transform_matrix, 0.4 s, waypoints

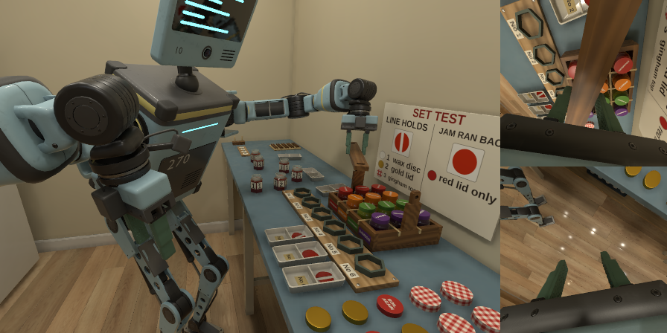R 406 -407 224, 2 19 -98, 99 -10 0, 55. L 589 311 217, 5 -25 -97, 97 26 -1, 39. Base. Camera 706 -630 460, -47 82 -32, 87 49 -1
right matrix: 0.102 0.995 0.020 0.406 0.976 -0.104 0.191 -0.407 0.192 0.000 -0.981 0.224; gripper: 0.055
left matrix: -0.256 0.965 0.054 0.589 0.933 0.261 -0.247 0.311 -0.252 -0.013 -0.968 0.217; gripper: 0.039
base: 0.000 0.000 0.000

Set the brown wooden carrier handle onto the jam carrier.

right matrix: 0.102 0.995 0.021 0.406 0.976 -0.104 0.192 -0.407 0.193 0.001 -0.981 0.225
left matrix: -0.598 0.786 0.157 0.683 0.760 0.618 -0.203 0.237 -0.257 -0.002 -0.966 0.227; gripper: 0.000
